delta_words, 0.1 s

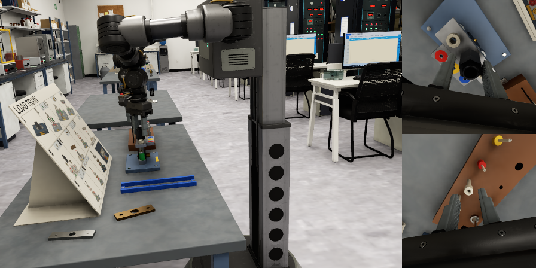R -347 368 1751, 0 100 0, 58 0 82, 30. L -253 350 1409, -1 100 0, -72 -1 69, 42. Base. Camera 1242, -1 25 97, 100 5 0

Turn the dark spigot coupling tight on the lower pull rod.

R right 0 L up 1 tipaway 1 ccw 31 B500500500
